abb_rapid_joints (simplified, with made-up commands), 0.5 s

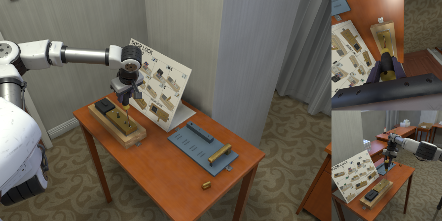R joints -54 112 90 113 88 96 52, 714 46 233, 15 37 -92, -94 35 -1, 33. Torso joints 679. Base. Camera 79 -504 865, 65 38 -65, 48 -88 -4
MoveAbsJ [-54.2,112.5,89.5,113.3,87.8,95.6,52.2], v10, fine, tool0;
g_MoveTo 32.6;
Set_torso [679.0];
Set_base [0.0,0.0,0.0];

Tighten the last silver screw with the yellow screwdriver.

MoveAbsJ [-55.4,111.9,89.3,114.8,89.2,94.0,56.3], v20, fine, tool0;
g_MoveTo 0.0;
Set_base [0.2,0.0,0.0];
